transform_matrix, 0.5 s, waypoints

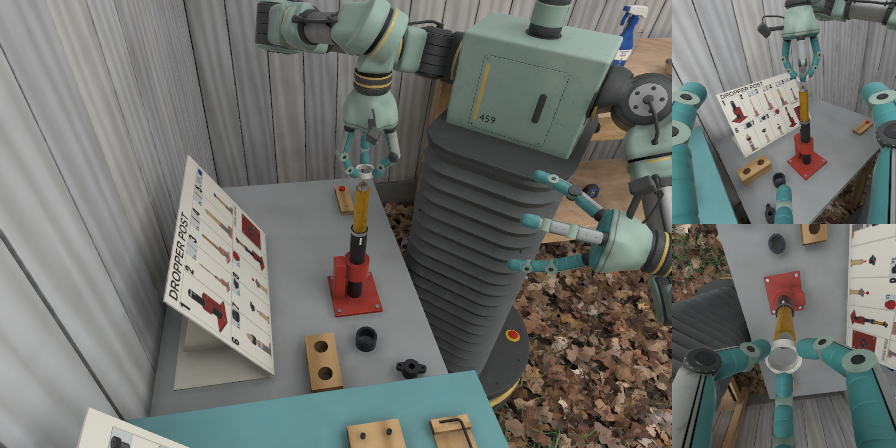R 425 -159 360, 0 0 -100, 7 -100 0, 29, tips 0 -23 146, 19 11 146, -19 11 146. L 438 132 385, 13 -99 -7, -91 -15 39, 142, tips 0 82 147, 71 -41 147, -71 -41 147. Base. Camera 1009 160 799, -63 -41 -66, -56 83 3
right matrix: 0.998 0.071 -0.003 0.425 0.070 -0.998 -0.001 -0.159 -0.003 0.001 -1.000 0.360; gripper: 0.029; thumb: 0.000 -0.023 0.146; index: 0.019 0.011 0.146; middle: -0.019 0.011 0.146
left matrix: 0.400 -0.907 0.129 0.438 -0.013 -0.146 -0.989 0.132 0.916 0.394 -0.070 0.385; gripper: 0.142; thumb: 0.000 0.082 0.147; index: 0.071 -0.041 0.147; middle: -0.071 -0.041 0.147
base: 0.000 0.000 0.000

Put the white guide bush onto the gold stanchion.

right matrix: 0.997 0.071 -0.003 0.425 0.071 -0.998 -0.001 -0.162 -0.003 0.001 -1.000 0.297; gripper: 0.014; thumb: 0.000 -0.010 0.141; index: 0.004 0.002 0.139; middle: -0.004 0.002 0.138
